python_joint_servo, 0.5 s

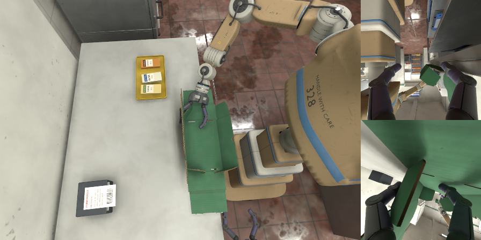R joints 79 39 -122 90 5 9 -36, 474 -102 28, 34 78 -53, -93 21 -28, 78, tips 0 -47 145, 0 47 146. L joints 58 62 -100 75 -31 57 -69, 324 283 -9, -3 -90 -44, 100 -3 0, 88, tips 0 53 146, 0 -52 147. Torso joints 551. Base. Camera 554 218 867, -4 -38 -93, -100 8 1
right.servo_j([1.383, 0.688, -2.135, 1.575, 0.093, 0.154, -0.627])
right.gripper.move(0.078)
right.move_thumb(0.000, -0.047, 0.145)
right.move_index(0.000, 0.047, 0.146)
left.servo_j([1.018, 1.077, -1.737, 1.317, -0.534, 0.990, -1.206])
left.gripper.move(0.088)
left.move_thumb(0.000, 0.053, 0.146)
left.move_index(0.000, -0.052, 0.147)
torso.move(0.551)
base.move(0.000, 0.000, 0.000)

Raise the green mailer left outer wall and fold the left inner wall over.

right.servo_j([1.365, 0.680, -2.144, 1.580, 0.102, 0.116, -0.653])
right.gripper.move(0.090)
right.move_thumb(0.000, -0.045, 0.146)
right.move_index(0.000, 0.062, 0.146)
left.servo_j([1.201, 1.216, -1.686, 1.745, -0.593, 0.629, -1.022])
left.gripper.move(0.092)
left.move_thumb(0.000, 0.056, 0.146)
left.move_index(0.000, -0.054, 0.147)
torso.move(0.550)
